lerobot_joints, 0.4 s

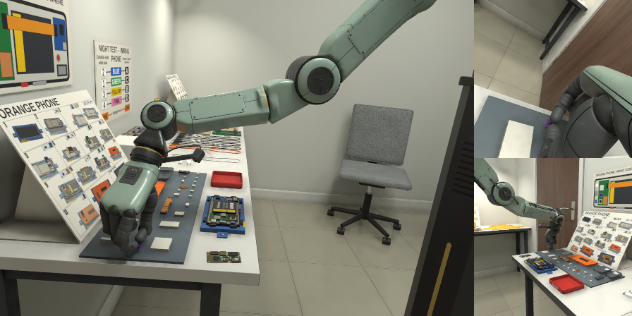R joints -68 35 43 37 -65 -76, 202 627 16, 0 0 -100, -67 74 0, 0, tips 23 44 129, 25 68 131, 8 52 78, -13 50 70. Torso joints 700. Base. Camera -387 771 376, 82 -50 -27, -50 -86 8
{"j1.pos": -68.2, "j2.pos": 35.0, "j3.pos": 42.8, "j4.pos": 36.8, "j5.pos": -64.6, "j6.pos": -76.5, "grip.pos": 0, "thumb_x.pos": 22.5, "thumb_y.pos": 43.6, "thumb_z.pos": 128.6, "index_x.pos": 24.8, "index_y.pos": 67.8, "index_z.pos": 130.8, "middle_x.pos": 8.4, "middle_y.pos": 51.9, "middle_z.pos": 77.9, "ring_x.pos": -13.4, "ring_y.pos": 50.0, "ring_z.pos": 69.8, "t1.pos": 700.1, "forward.pos": 0.0, "left.pos": 0.0, "turn_left.pos": 0.0}

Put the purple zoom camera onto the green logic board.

{"j1.pos": -64.5, "j2.pos": 25.2, "j3.pos": 62.0, "j4.pos": 35.6, "j5.pos": -76.4, "j6.pos": -75.6, "grip.pos": 0, "thumb_x.pos": 23.0, "thumb_y.pos": 47.8, "thumb_z.pos": 126.2, "index_x.pos": 25.4, "index_y.pos": 64.0, "index_z.pos": 128.4, "middle_x.pos": 8.4, "middle_y.pos": 53.0, "middle_z.pos": 76.4, "ring_x.pos": -13.4, "ring_y.pos": 50.8, "ring_z.pos": 67.8, "t1.pos": 700.1, "forward.pos": 0.0, "left.pos": 0.0, "turn_left.pos": 0.0}
